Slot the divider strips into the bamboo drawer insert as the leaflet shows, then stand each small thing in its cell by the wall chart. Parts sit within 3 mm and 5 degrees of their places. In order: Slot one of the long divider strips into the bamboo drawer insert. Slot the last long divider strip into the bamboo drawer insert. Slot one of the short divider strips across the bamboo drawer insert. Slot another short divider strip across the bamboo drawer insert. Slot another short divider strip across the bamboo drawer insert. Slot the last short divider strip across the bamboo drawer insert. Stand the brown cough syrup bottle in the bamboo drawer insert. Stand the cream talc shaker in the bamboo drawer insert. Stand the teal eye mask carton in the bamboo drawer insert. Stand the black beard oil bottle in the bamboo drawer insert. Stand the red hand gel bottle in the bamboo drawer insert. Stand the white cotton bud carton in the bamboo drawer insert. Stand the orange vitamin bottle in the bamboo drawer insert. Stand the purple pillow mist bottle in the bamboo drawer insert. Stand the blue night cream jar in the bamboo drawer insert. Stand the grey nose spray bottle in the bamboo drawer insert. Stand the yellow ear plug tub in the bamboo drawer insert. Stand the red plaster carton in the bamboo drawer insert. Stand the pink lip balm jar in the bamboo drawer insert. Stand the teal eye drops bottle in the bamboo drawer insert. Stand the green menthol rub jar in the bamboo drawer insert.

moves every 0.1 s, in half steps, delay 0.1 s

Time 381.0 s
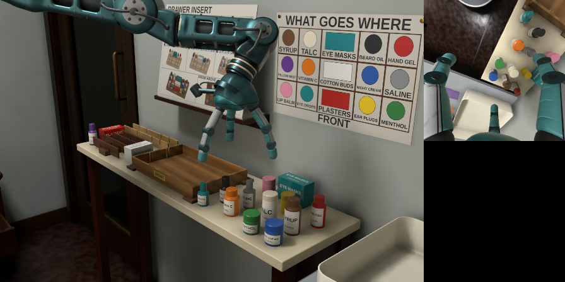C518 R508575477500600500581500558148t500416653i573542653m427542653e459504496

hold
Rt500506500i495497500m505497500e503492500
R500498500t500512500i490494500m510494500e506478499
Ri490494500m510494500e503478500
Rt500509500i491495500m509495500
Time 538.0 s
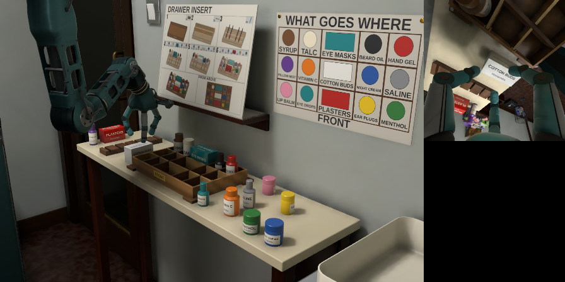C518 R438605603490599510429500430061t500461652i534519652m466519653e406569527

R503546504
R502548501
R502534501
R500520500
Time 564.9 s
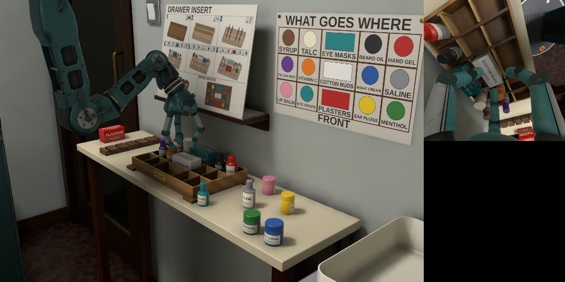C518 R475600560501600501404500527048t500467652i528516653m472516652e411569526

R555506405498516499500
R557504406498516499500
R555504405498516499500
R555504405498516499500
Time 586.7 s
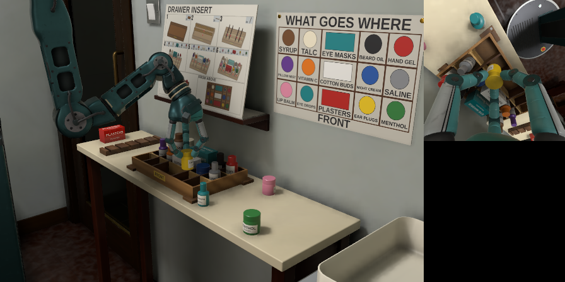C518 R478599540501600500410501543027t500478652i518511652m480511652e408569522

hold
R500502500
hold
hold
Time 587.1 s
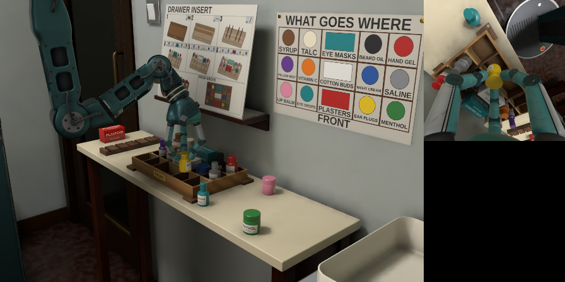C518 R477601541500600500410500543027t500478652i518511652m480511652e406569521

hold
R500520500502500501500
R500542500
R500552500
R500548500501500498500
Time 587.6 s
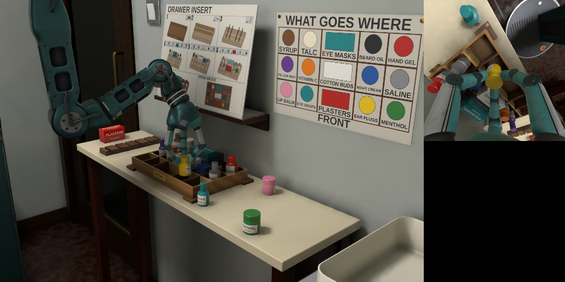C518 R477604541500600501410499543027t500478652i518511652m480511652e405569520

R500538500
R500526500
R500512500
hold
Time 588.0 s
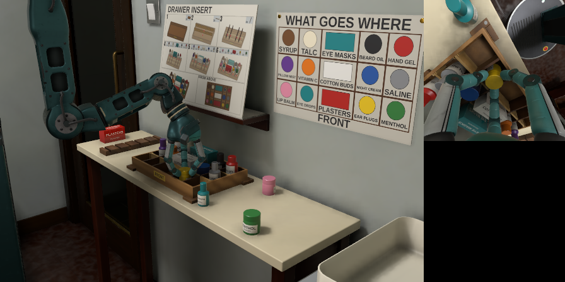C518 R477613541500600501410499543027t500478652i518511652m480511652e403569519

Rm515491493
hold
Rt500508497i489494495m511493495
Rt500503499i496498498m504498498
Rt500499500i501500500m499500500
Rt500499500m499501500
Rt500498500i501501500m499501500
Rt500498500i502501500m498501500
Rt500497500i502501500m498501500
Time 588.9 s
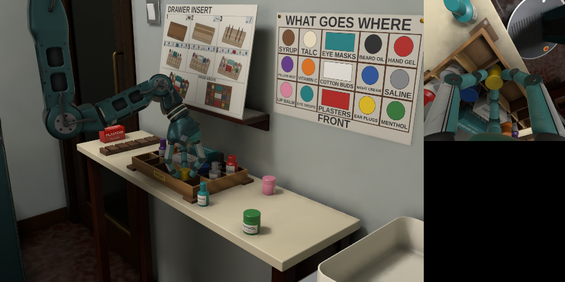C518 R477614541500600501410500543032t500476652i520512652m478513652e402569519

Ri502501500
R502496501t500497500i502501500
R502480501t500490500i508505500m494504500
R500462504t500485500i513507500m489507500
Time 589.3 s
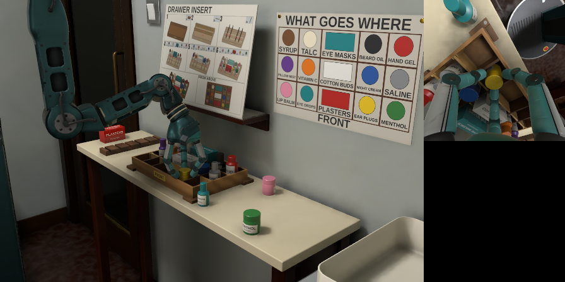C518 R477613541500600501410500543037t500473652i522513652m476514652e403569519

R491460518499494502500t500485501i514508501m487508501
R480468534498486504500
R465478558496476503500
R453484577495468504500m498501500
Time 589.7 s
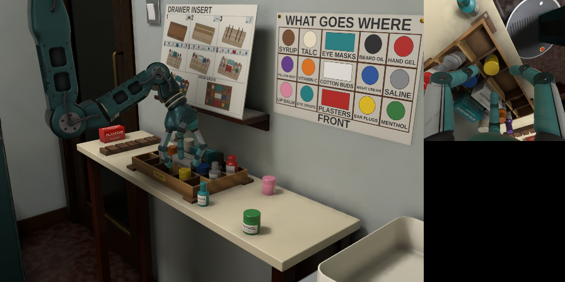C518 R474606546499600500407499537068t500457653i536521653m464521653e404569520

R445488586495464504500
R444486586497462505500
R440484584499462506500
R438482583499462506500
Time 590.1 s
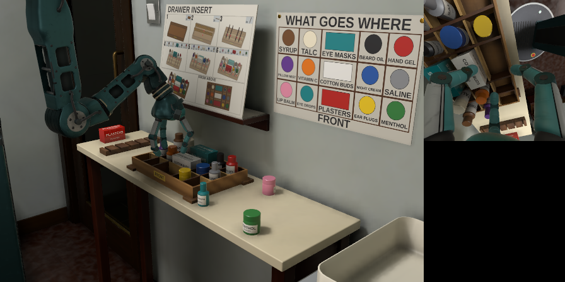C518 R462603563497600496401498512069t500457653i537521653m463522653e405569521

R436482582499464506500
R434480583499464506500
R431482583499462506500
R433484584500462504500
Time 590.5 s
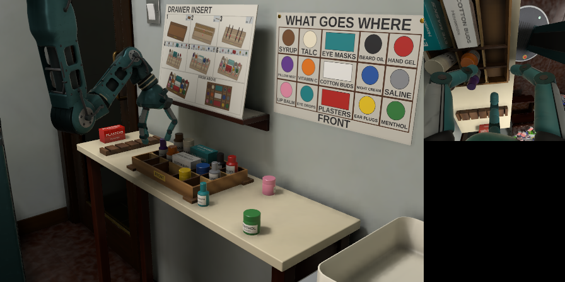C518 R448599580495600493401494485069t500457653i537521653m463522653e407569526

R435490585502462505500
R437496589504464505500
R442504594505464503500
R445510595505464503500
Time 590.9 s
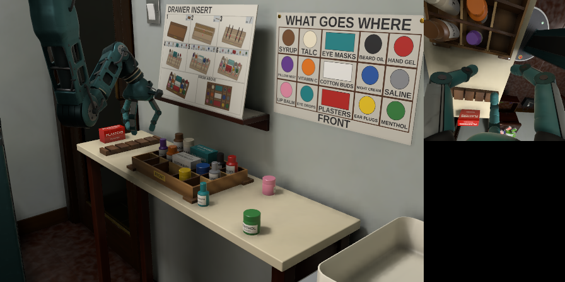C518 R435597598495600493409493459069t500457653i537521653m463522653e408568536

R447514596504464502500
R447514596506464501500
R447514596507464499500
R447512596507464499500
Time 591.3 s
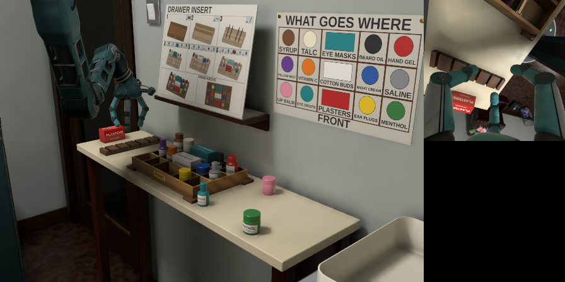C518 R425599615496600494421493440069t500457653i537521653m463522653e406565547

R447510596507464499500
R445508595507464499500
R443508594505464498500
R443508594505464498500
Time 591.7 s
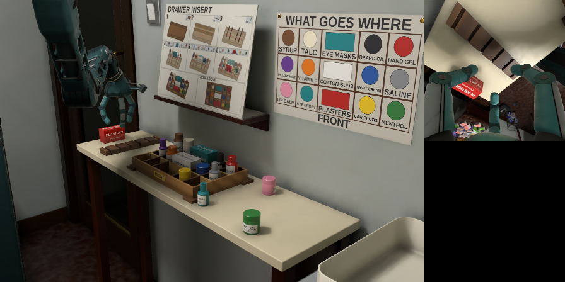C518 R411602637499600497442496419070t500457653i537521653m463522653e403560559

R445510591504466500500
R447512583506468501500
R461518561504476500500
R477522540504486500500
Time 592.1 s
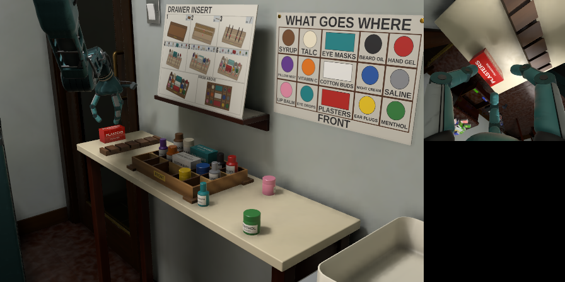C518 R401604653500600498460498408070t500457653i537521653m463522653e399551572

R490516519504494500500
hold
hold
R503500499500500500500
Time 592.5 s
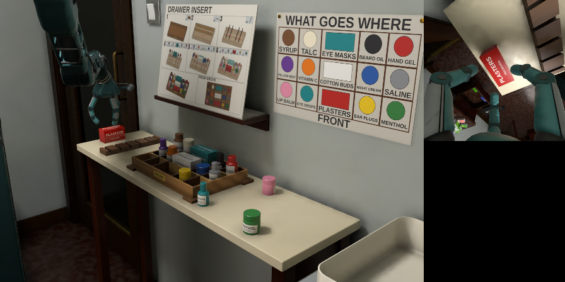C518 R397607658500600500467500406070t500457653i537521653m463522653e398548576

hold
hold
hold
R504518500
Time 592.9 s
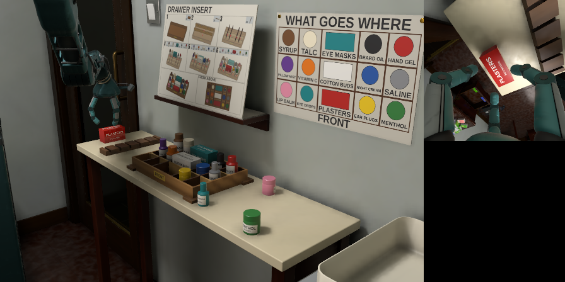C518 R398607659500600500467500406070t500457653i537521653m463522653e398548576

R509536500
R508538502
R504528502
R500514500
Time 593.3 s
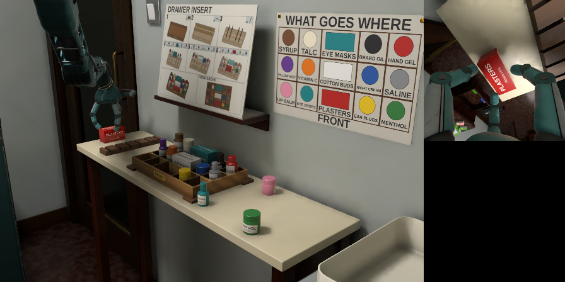C518 R399613659500600500467500406070t500457653i537521653m463522653e398547577

R500504500
R500500500
Rt500503500i497498500m503498500
Rt500505500i495497500m505497500
Rt500505500
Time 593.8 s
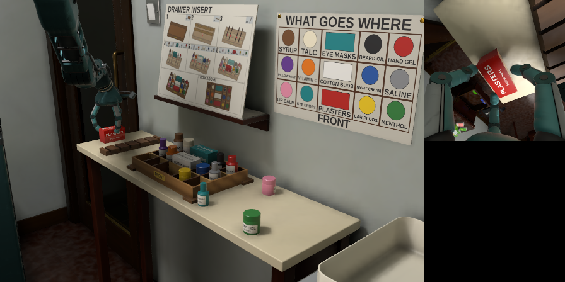C518 R399614659500600500467500406069t500457653i537521653m463521653e398547577

Rt500505500i495497500m505497500
Rt500502500i499499500m501499500
Rt500510497i487493496m512493496
Rt500518494i476486490m523487490
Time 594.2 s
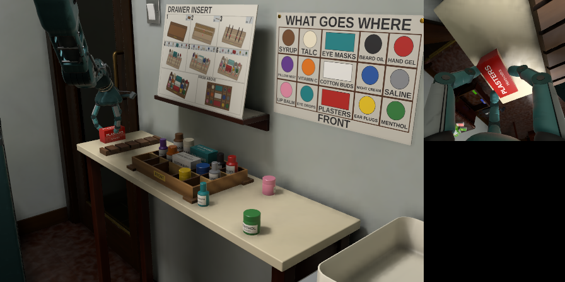C518 R399614659500600500467500406059t500462653i533519653m467519653e398547577

Rt500521492i472484487m527485488
R500496500t500514495i475486489m519489492
R502482496t500506498i478488492m510494496
R504466488500504500500t500499501i482490495m502499500
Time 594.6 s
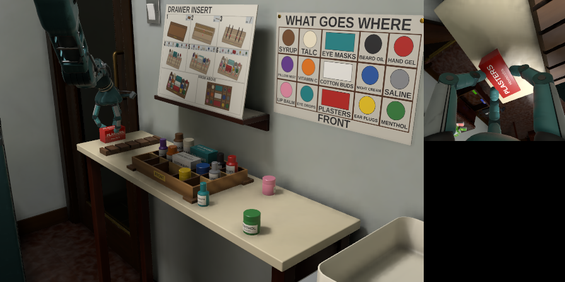C518 R399614659500600500467500406042t500475649i534520653m480512649e398547577

R513462466500514500500t500496502i486492496m498501501
R523466444500526500500t500494502i489494497m496503502
R530474426501534498500t500493502i491495498m494503502
R531478419501536498500t500495501i493496498m494503501
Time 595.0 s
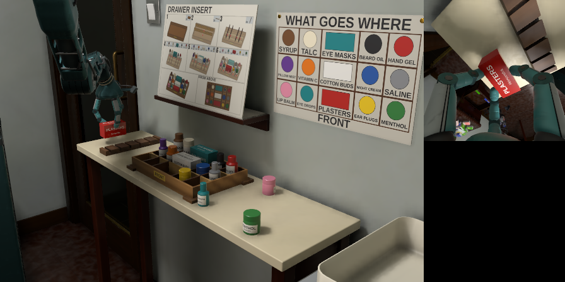C518 R402607651500600501455501411048t500469651i534520653m477514650e399552570

R534484414501538498500i492495498m497502500
R535486417498540499500t500502499i489494497m503498499
R535488417498540499500t500507498i485491495m508495497
R536488419501540498500t500510497i481489494m513493496
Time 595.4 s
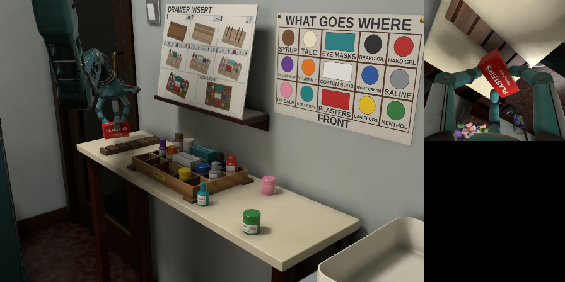C518 R409603634501600502432502426052t500466651i533519652m473516651e401561557

R536488419501540498500
R538488420500538500500m511494496
R541488422498538499500t500503499i483490495m507496497
R544488426499538497500t500501500i486492496m505497498
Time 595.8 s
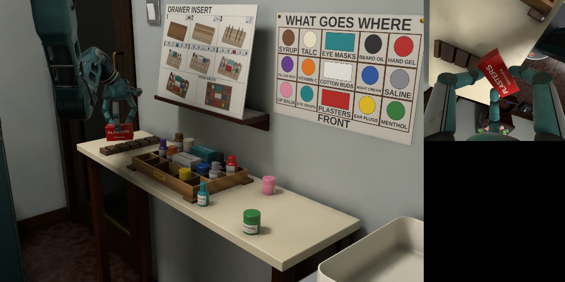C518 R417600617502600503415503448048t500471650i533519652m475514650e402565545

R547488428501540498500t500499500i488493497m503498499
R553488426503540499500i489493497m502499499
R561488428504538497500t500499500i489494497
R567488429502538496500
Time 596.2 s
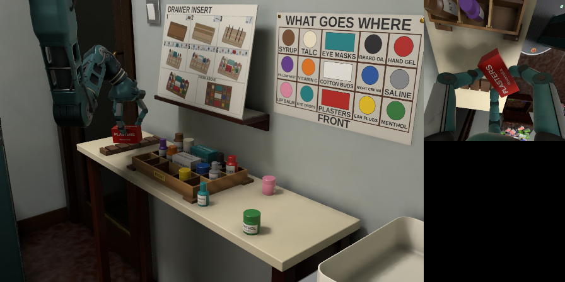C518 R428598602504600504404505474049t500469650i533519653m474515651e404568536

R573488426502538496500t500501500i488493497m504498499
R577488423504538497500t500502500i487492496m505497499
R576490420504536497500i486492496
R576492416504534497500
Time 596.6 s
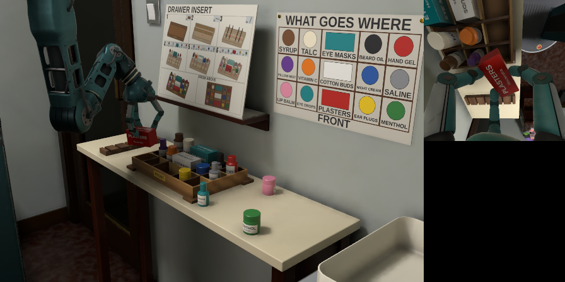C518 R443595586506600506400506501049t500470651i533519653m474515651e405569528

R572496411504532497500t500501500i488493497m504498499
R566502408504532497500t500499500i489494497m502499499
R559508409503528499500i490494497
R551516416503524499500t500498500i491495498m501500500
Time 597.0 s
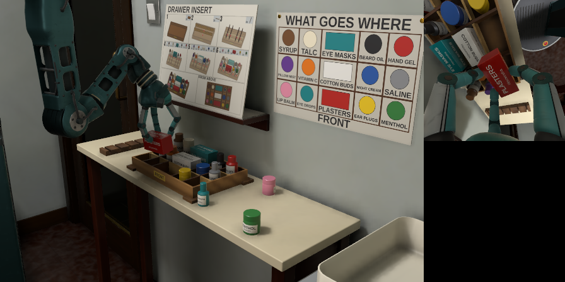C518 R456595570508599507403506522049t500469651i533519653m474515651e404569520

R537524438501518498500t500499500
R522530462501510498500t500501500i489494497m502499499
R510520485t500503499i487493496m505497498
Ri486492496m506497498
